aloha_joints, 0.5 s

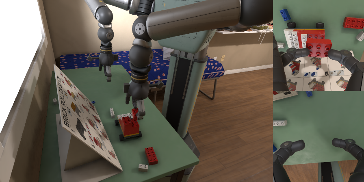R joints 114 52 -127 134 -68 -2 -70, 383 -250 135, 1 -1 -100, -55 -84 0, 49, tips 0 -34 130, 23 102 129, 0 32 131, -23 101 130. L joints 101 18 -110 96 -71 10 40, 515 59 137, -2 -2 -100, 62 79 -3, 33, tips 0 26 129, 23 -88 141, 0 -24 130, -23 -78 145. Torso joints 682. Base. Camera 928 355 530, -70 -51 -50, -62 79 5
[1.756, 0.317, -1.920, 1.679, -1.242, 0.167, 0.693, 0.26, 0.000, 0.026, 0.129, 0.023, -0.088, 0.141, 0.000, -0.024, 0.130, -0.023, -0.078, 0.145, 1.994, 0.907, -2.214, 2.335, -1.181, -0.031, -1.221, 0.39, 0.000, -0.034, 0.130, 0.023, 0.102, 0.129, 0.000, 0.032, 0.131, -0.023, 0.101, 0.130, 0.682, 0.000, 0.000, 0.000]

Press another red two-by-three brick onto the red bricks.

[1.726, 0.312, -1.917, 1.682, -1.238, 0.138, 0.774, 0.14, 0.000, 0.016, 0.124, 0.023, -0.088, 0.140, 0.000, -0.008, 0.122, -0.023, -0.078, 0.145, 1.994, 0.907, -2.214, 2.335, -1.181, -0.031, -1.220, 0.39, 0.000, -0.035, 0.130, 0.023, 0.102, 0.130, 0.000, 0.032, 0.132, -0.023, 0.102, 0.130, 0.682, 0.000, 0.000, 0.000]
